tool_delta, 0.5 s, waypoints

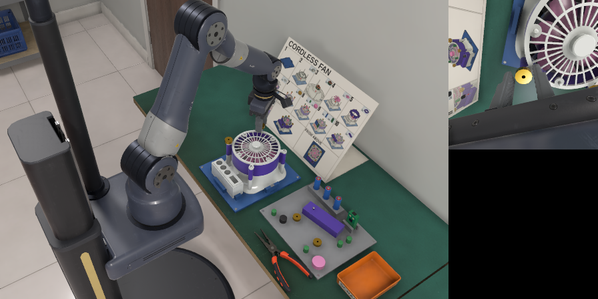R 124 1004 1089, 0 100 0, -42 0 -91, 31. Base. Camera 1128, 0 72 70, 100 -1 0

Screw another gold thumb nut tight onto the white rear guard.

R500500500499500422469 B500500500
